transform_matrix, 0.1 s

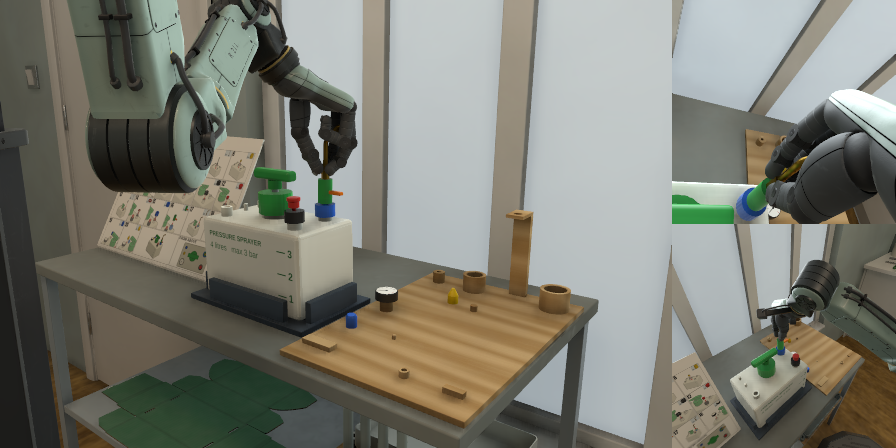R 210 488 248, 3 7 -100, 89 45 6, 0, tips 20 45 148, 31 66 150, 8 62 149, -14 51 67. Base. Camera 301 -458 385, -7 97 -24, 100 7 -1
matrix: -0.449 0.893 0.032 0.210 0.892 0.446 0.073 0.488 0.051 0.061 -0.997 0.248; gripper: 0.000; thumb: 0.020 0.045 0.148; index: 0.031 0.066 0.150; middle: 0.008 0.062 0.149; ring: -0.014 0.051 0.067
base: 0.000 0.000 0.000

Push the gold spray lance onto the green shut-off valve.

matrix: -0.448 0.893 0.031 0.210 0.892 0.445 0.072 0.487 0.050 0.060 -0.997 0.249; thumb: 0.020 0.052 0.146; index: 0.029 0.061 0.149; middle: 0.008 0.059 0.148; ring: -0.014 0.052 0.068
